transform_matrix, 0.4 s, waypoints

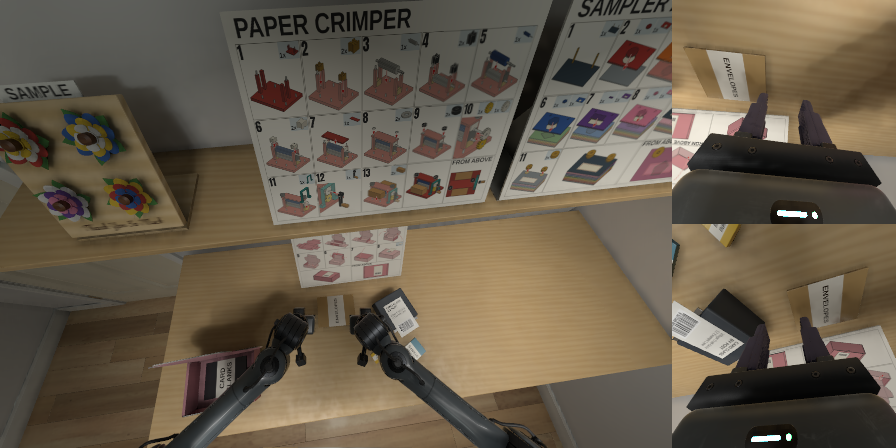R 279 -89 117, 19 0 -98, 0 100 0, 44. L 280 110 117, 19 -1 -98, 0 100 -1, 44. Base. Head 0 63. Camera 224 0 946, 45 0 -89, 0 -100 0
right matrix: -0.981 0.002 0.192 0.279 0.002 1.000 -0.002 -0.089 -0.192 -0.002 -0.981 0.117; gripper: 0.044
left matrix: -0.981 0.002 0.195 0.280 0.000 1.000 -0.009 0.110 -0.195 -0.009 -0.981 0.117; gripper: 0.044
base: 0.000 0.000 0.000
head: 0.001 1.101

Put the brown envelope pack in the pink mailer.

right matrix: -0.982 0.002 0.190 0.277 0.002 1.000 -0.002 -0.089 -0.190 -0.001 -0.982 0.117
left matrix: -0.981 0.001 0.193 0.278 0.000 1.000 -0.008 0.111 -0.193 -0.008 -0.981 0.117
base: 0.033 -0.003 0.000
